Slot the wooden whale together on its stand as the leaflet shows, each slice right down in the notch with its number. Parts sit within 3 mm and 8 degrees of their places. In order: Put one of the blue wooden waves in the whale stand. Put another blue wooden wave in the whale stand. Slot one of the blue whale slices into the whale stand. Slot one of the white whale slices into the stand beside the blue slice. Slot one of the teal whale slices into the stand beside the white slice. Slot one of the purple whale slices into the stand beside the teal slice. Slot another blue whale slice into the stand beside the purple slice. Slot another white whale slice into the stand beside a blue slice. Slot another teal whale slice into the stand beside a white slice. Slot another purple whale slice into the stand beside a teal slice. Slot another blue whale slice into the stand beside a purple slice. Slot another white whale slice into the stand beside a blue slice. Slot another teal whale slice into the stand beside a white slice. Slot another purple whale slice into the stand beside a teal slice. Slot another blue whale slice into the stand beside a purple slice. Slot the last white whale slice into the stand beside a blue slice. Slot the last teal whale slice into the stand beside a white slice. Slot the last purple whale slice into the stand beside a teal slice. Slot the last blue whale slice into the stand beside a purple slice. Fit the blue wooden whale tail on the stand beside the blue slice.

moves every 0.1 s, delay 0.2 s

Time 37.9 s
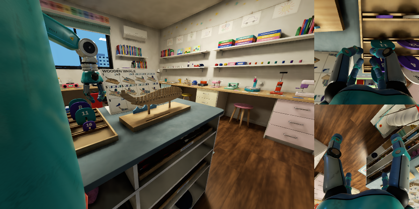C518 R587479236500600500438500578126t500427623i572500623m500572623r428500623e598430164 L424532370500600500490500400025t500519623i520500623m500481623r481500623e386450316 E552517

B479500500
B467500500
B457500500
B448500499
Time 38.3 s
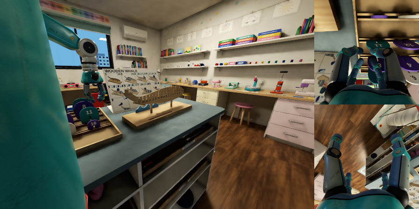C518 R587479236500600500438500578126t500427623i572500623m500572623r428500623e598429164 L424532370500600500490500400025t500519623i520500623m500481623r481500623e386450315 E552517

B441500499
B437500499
B435500499
B434500499
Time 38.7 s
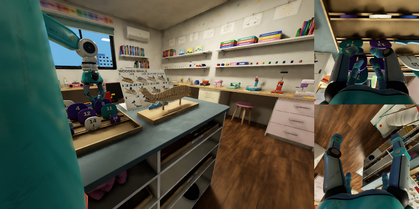C518 R587479236500600500438500578126t500427623i572500623m500572623r428500623e598430164 L424532370500600500490500400025t500519623i520500623m500481623r481500623e386450316 E552517

B438500499
B443500499
B451500499
B461500499
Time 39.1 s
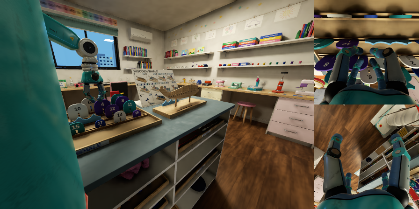C518 R587478236500600500438500578126t500427623i572500623m500572623r428500623e599430165 L424532370500600500490500400025t500519623i520500623m500481623r481500623e386450316 E552517

B472500499
B483500499
hold
hold
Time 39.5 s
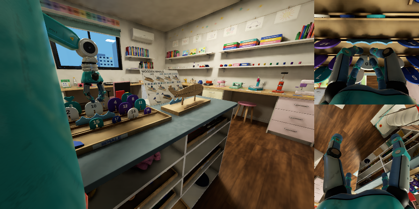C518 R587478236500600500438500578126t500427623i572500623m500572623r428500623e599430165 L424532370500600500490500400025t500519623i520500623m500481623r481500623e386450316 E552517

hold
hold
L499499499
hold
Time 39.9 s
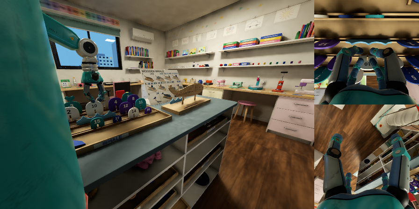C518 R587479236500600500438500578126t500427623i572500623m500572623r428500623e598430164 L424532370500600500490500400025t500519623i520500623m500481623r481500623e386450316 E552517

hold
hold
hold
hold
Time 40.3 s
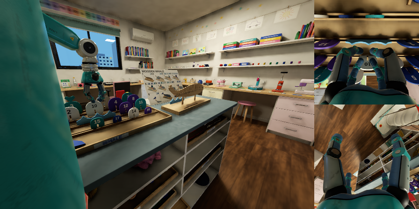C518 R587479236500600500438500578126t500427623i572500623m500572623r428500623e598430164 L424532370500600500490500400025t500519623i520500623m500481623r481500623e386450316 E552517

hold
hold
L499509499
L498520497
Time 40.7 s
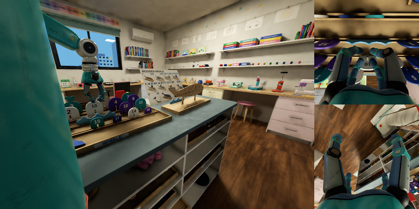C518 R587479236500600500438500578126t500427623i572500623m500572623r428500623e598430164 L424532370500600500490500400025t500519623i520500623m500481623r481500623e386450316 E552517

L498526497
L499527497
L499527497
L498526497t500498500i497500500m500503500r503500500
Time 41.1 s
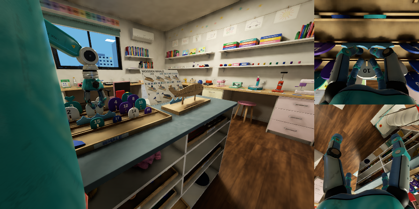C518 R587479236500600500438500578126t500427623i572500623m500572623r428500623e598430164 L424543369500600500490500400025t500519623i520500623m500481623r481500623e388451319 E552517

L498522499t500496498i494500498m500506498r506500498
L500516499t500498500i498500500m500502500r502500500
L500508500t500495498i494500497m500506497r507500497
L499502500t500490495i487500493m500514493r514500493
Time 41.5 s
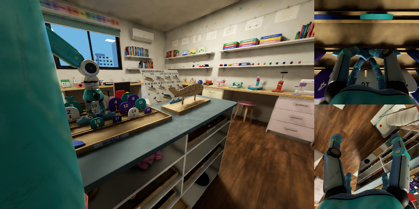C518 R587479236500600500438500578126t500427623i572500623m500572623r428500623e598430164 L423553368500600500490500400018t500516622i516500622m500484622r484500622e391452324 E552517

Lt500499500i499500500m500501500r501500500
Lt500496498i493500497m500506497r507500497
Lt500489494i483500490m500516490r517500490
Lt500484490i476500484m500524484r524500483
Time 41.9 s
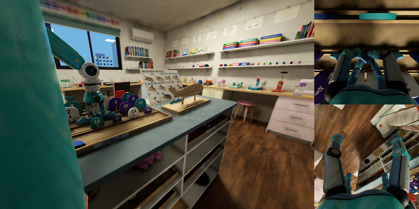C518 R587479236500600500438500578126t500427623i572500623m500572623r428500623e598430164 L423554369500600500490500400011t500513621i512500620m500488620r489500621e391452325 E552517

Lm500522485
hold
hold
L500489499
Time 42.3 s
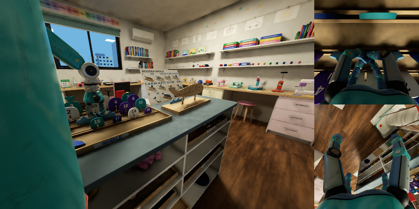C518 R587479236500600500438500578126t500427623i572500623m500572623r428500623e598430164 L423554369500600500490500400006t500510620i511500620m500490620r490500620e391452324 E552517

L500477499
L500463499501500501500e487497481
L501453500e487496479
L509448502501500501500e492496485
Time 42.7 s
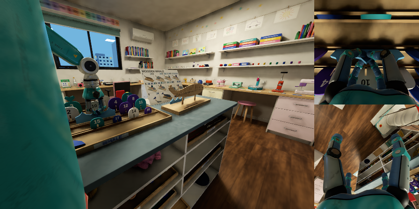C518 R587479236500600500438500578126t500427623i572500623m500572623r428500623e598430164 L423545368500600501490501400006t500510620i511500620m500490620r490500620e388451320 E552517

L521449505502499502500e499497496
L538461510502499502500e509501514
L551475513502499502500e520505531
L557483515502499502500
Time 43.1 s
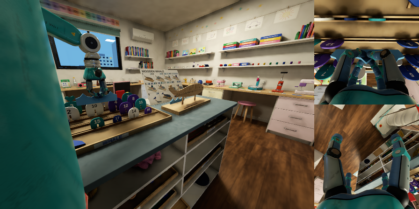C518 R587478236500600500438500578126t500427623i572500623m500572623r428500623e599430164 L432525371497600503491503400006t500510620i511500620m500490620r490500620e388450318 E552517

L558484516503499502500
L559484515503499502500
L558483515502500502500
L559483515502500502500
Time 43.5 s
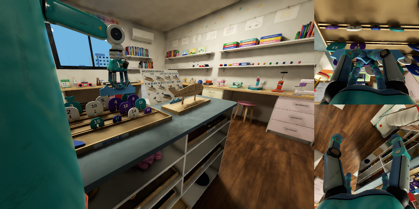C518 R587479236500600500438500578126t500427623i572500623m500572623r428500623e598430164 L457518378494600507492506400006t500510620i511500620m500490620r490500620e401453335 E552517

L558484515503499502500t500488492i477500483m500522484
L558484514503499501500e553505525
L558485514503499501500e556503520
L558487515503499502500e561503516
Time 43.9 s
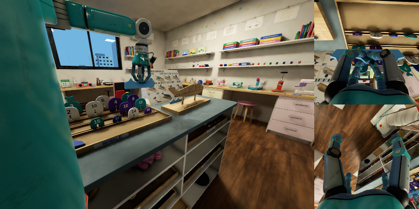C518 R587479236500600500438500578126t500427623i572500623m500572623r428500623e598430164 L483512385491599510493509401006t500510620i511500620m500490620r490500620e423457348 E552517

L559491515503500502500
L558494515503500502500
L555497514
L547499512502499501500
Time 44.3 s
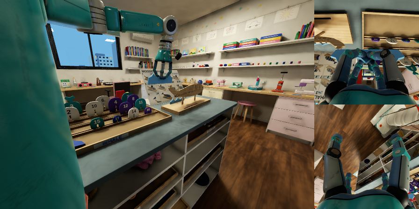C518 R587479236500600500438500578126t500427623i572500623m500572623r428500623e598430164 L508508392488598513494513401006t500510620i511500620m500490620r490500620e450459353 E552517

L536499509503499501500
L520499505
hold
hold
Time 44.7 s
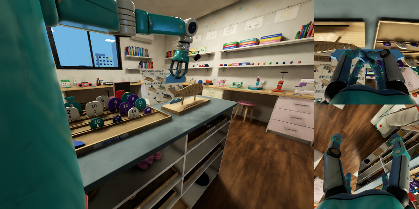C518 R587479236500600500438500578126t500427623i572500623m500572623r428500623e598430164 L524508396486598515494515401006t500510620i511500620m500490620r490500620e470461350 E552517

hold
hold
B508500500
B522500500
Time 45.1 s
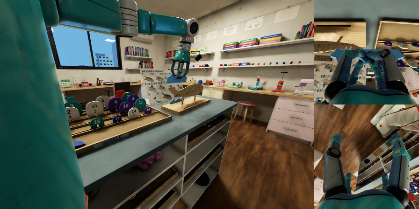C518 R587479236500600500438500578126t500427623i572500623m500572623r428500623e598430164 L524508397486598516494515401006t500510620i511500620m500490620r490500620e470461350 E552517

B536500500
B548500500
B554500500
B555500500
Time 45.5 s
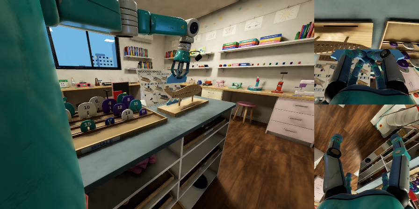C518 R587479236500600500438500578126t500427623i572500623m500572623r428500623e598430164 L524508397486598516494515401006t500510620i511500620m500490620r490500620e470461351 E552517

B553500500
B545500500
B532500500
Lt500489493i477499482m501522483r522499484 B516500500
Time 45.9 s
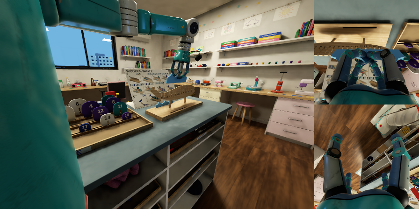C518 R587479236500600500438500578126t500427623i572500623m500572623r428500623e598429164 L524508397486598516494515401006t500510620i511500620m500490620r490500620e469461350 E552517

hold
hold
hold
hold
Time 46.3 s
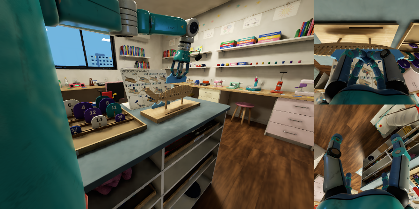C518 R587478236500600500438500578126t500427623i572500623m500572623r428500623e599430164 L524508397486598516495515401006t500510620i511500620m500490620r490500620e470461351 E552517

hold
hold
hold
Li476499482r522499484
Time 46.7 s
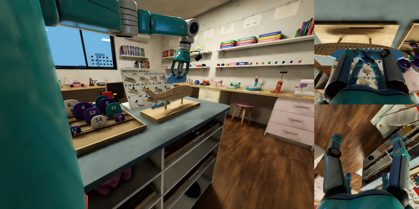C518 R587479236500600500438500578126t500427623i572500623m500572623r428500623e599430164 L524508397486598516494515401006t500510620i511500620m500490620r490500620e470461351 E552517

hold
L499499499
L500506500i476499482m501523483r522499484
L501516502i476499482m501523483r522499484
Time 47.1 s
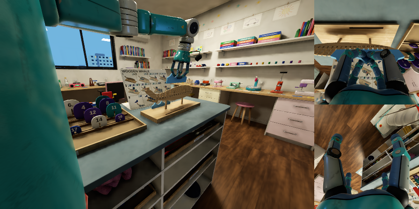C518 R587479236500600500438500578126t500427623i572500623m500572623r428500623e598430164 L524508396486598516494515401006t500510620i511500620m500490620r490500620e470461351 E552517

L501529502i476499482m501523483r522499484
L500539501t500489494i476499482m501523483r522499484
L500547500i476499482m501523483r522499484
L499551500i476499482m501523483r522499484
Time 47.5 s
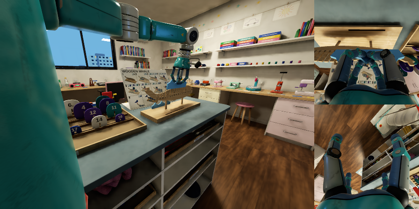C518 R587479236500600500438500578126t500427623i572500623m500572623r428500623e598430164 L524520397486598516494515401006t500510620i511500620m500490620r490500620e470467351 E552517

L499547499t500489493i476499482m501523483r522499484
L500540499i476499482m501523483r522499484
L500529500i476499482m501523483r522499484
L499519499i476499482m501523483r522499484
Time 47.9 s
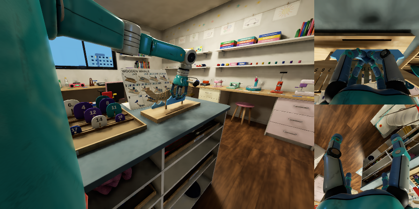C518 R587479236500600500438500578126t500427623i572500623m500572623r428500623e598430164 L525541397486598516494515401006t500510620i511500620m500490620r490500620e471477352 E552517

L499509499i476499482m501523483r522499484
L499503500i476499482m501523483r522498484
L499499500i476499482m501523483r522498484
L499498499499500500500i476499482m501523483r522498484
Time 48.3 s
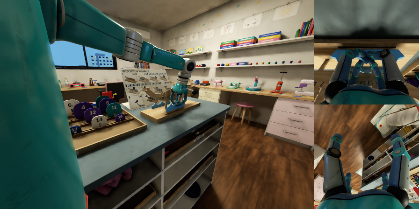C518 R587479236500600500438500578126t500427623i572500623m500572623r428500623e598430164 L525547397486598516494515401006t500510620i511500620m500490620r490500620e472480352 E552517

Li476498482m501523483r522498484
Li476498482m501523483r522498484
Li476498482m501523483r522498484
L499500499i476498481m501523482r522498484
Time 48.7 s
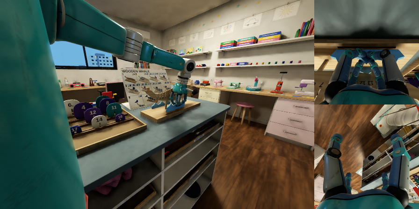C518 R587479236500600500438500578126t500427623i572500623m500572623r428500623e598430164 L524547397486598515494514401006t500510620i511500620m500490620r490500620e472480351 E552517

L499502499501501499500i476498481m501523482r522498484
L498504499i476498481m501523482r522498484
L497504500501501499500i476498481m501523482r522498484
L498503500i476498481m501523483r522498484
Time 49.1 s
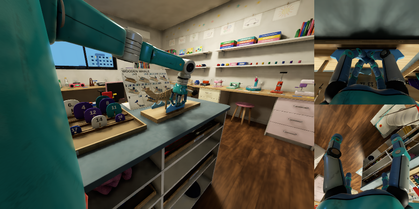C518 R587479236500600500438500578126t500427623i572500623m500572623r428500623e598430164 L524548397487598516494515401006t500510620i511500620m500490620r490500620e471480352 E552517

L499502499i476498481m501523483r522498484
L500501499i476498481m501523483r522498484
L500500498i476498481m501523483r522498484
L500499498i476498481m501523483r522498484
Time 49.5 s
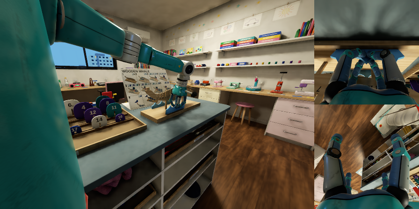C518 R587479236500600500438500578126t500427623i572500623m500572623r428500623e598430164 L524550397487598517493516402006t500510620i511500620m500490620r490500620e470481352 E552517

L500499498t500490494i476498481m501523483r522498484
L501499498499500499500i476498481m501523483r522498484
L500500499497500498500i476498481m501523483r522498484
L499500500495500496500i476498481m501523483r522498484
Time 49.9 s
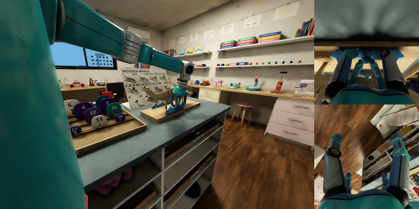C518 R587479236500600500438500578126t500427623i572500623m500572623r428500623e598430164 L524550397488598516493516401007t500510620i511500620m500490620r490500620e470481352 E552517

L499501501494500495500i476498481m501523483r522498484
L499501502494500494500i476498481m501523483r522498484
L500501502495500495500i476498481m501523483r522498484
L500501502496500496500i476498481m501523482r522498484
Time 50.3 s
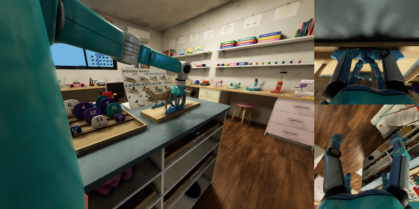C518 R587479236500600500438500578126t500427623i572500623m500572623r428500623e598430164 L524550398494599509494508401007t500510620i511500620m500490620r490500620e469482352 E552517

L500501501497500497500i476498481m501523483r522498484
L500501500498500497500i476498481m501523483r522498484
L500501500i476498481m501523483r522498484
L500501499499500499500i476498481m501523483r522498484
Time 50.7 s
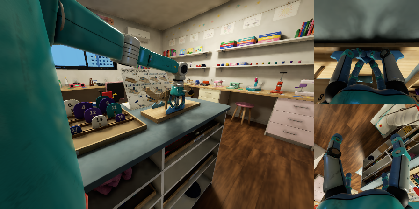C518 R587479236500600500438500578126t500427623i572500623m500572623r428500623e599430164 L524551398498600504494504400007t500510620i511500620m500490620r490500620e469484352 E552517

L499501499499500499500i476498481m501523483r522498484
Li476498481m501523483r522498484
Li476498481m501523483r522498484
Li476498481m501523483r522498484
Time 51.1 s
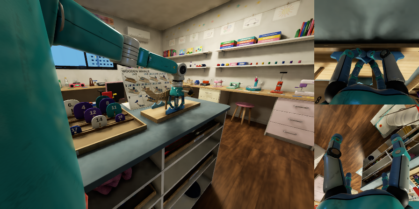C518 R587479236500600500438500578126t500427623i572500623m500572623r428500623e598430164 L524552398500600503494503400007t500510620i511500620m500490620r490500620e468484352 E552517

Li476498481m501523483r522498484
Lt500494496i484499489m501515490r514499491
Lt500499500i497500499m500503499r503500499
Lt500501500i501500500m500499500r499500500
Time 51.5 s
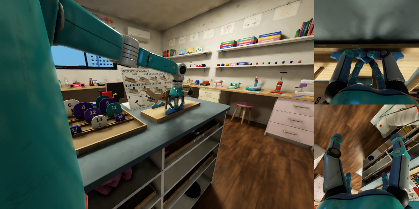C518 R587479236500600500438500578126t500427623i572500623m500572623r428500623e598430164 L524552398500600503494503400007t500510620i511500620m500490620r490500620e468484352 E552517

Lt500502500i503500500m500497500r497500500
Lt500503500i504500500m500497500r497500500
Lt500506501i506500501m500494501r494500501
Lt500509502i508500502m500491502r491500502
